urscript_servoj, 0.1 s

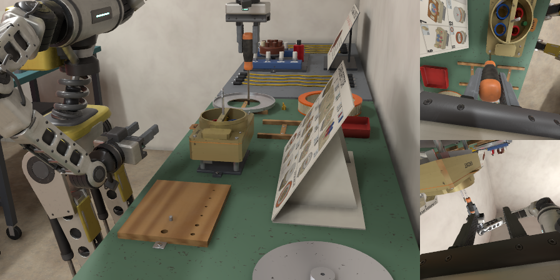R joints 62 75 -126 113 -150 -60 8, 267 -158 151, 25 96 15, -97 25 -1, 48. L joints 127 22 -125 86 -54 76 133, 478 114 299, 0 1 -100, -99 12 0, 29. Torso joints 471. Base. Camera 694 -1163 529, -24 90 -36, 97 24 -4
servoj([1.0809, 1.3088, -2.2026, 1.9736, -2.6208, -1.0490, 0.1463]) # right
rq_move(143) # right
servoj([2.2178, 0.3754, -2.1847, 1.5094, -0.9391, 1.3312, 2.3144]) # left
rq_move(187) # left
set_torso([0.471])
set_base([0.000, 0.000, 0.0000])

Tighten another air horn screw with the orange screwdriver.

servoj([2.2126, 0.3790, -2.1880, 1.5207, -0.9474, 1.3166, 2.3190]) # left
rq_move(223) # left
set_base([0.000, 0.000, 0.0002])
